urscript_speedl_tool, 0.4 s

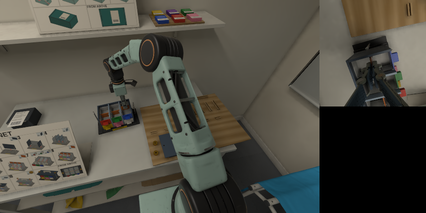R -213 611 575, 1 100 1, 32 0 -95, 2. Base. Head -12 47. Camera 739, 0 73 68, 100 0 0

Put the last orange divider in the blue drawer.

speedl(in_tool([0.000, 0.000, 0.022, 0.00, 0.00, 0.00]), a=5)
rq_move(255)
set_base([0.000, 0.000, 0.000])
set_head([0.00, 0.00])
